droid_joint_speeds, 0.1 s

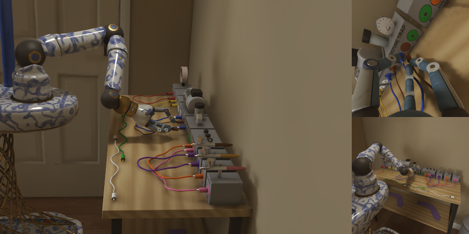R joints -30 75 -55 129 -18 -83 -125, 598 -83 49, 88 7 -46, -46 -2 -89, 16, tips 0 -32 147, 7 3 146, -8 2 146. Torso joints 532. Base. Camera 421 -1585 660, 13 93 -35, 99 -11 6

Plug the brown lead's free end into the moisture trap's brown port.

[0.00, 0.01, 0.02, -0.01, 0.02, 0.00, 0.00, 0.99, 0.000, 0.000, 0.000, 0.000, 0.000, 0.000, 0.000, 0.000, 0.000, 0.000, 0.000, 0.000, 0.00]
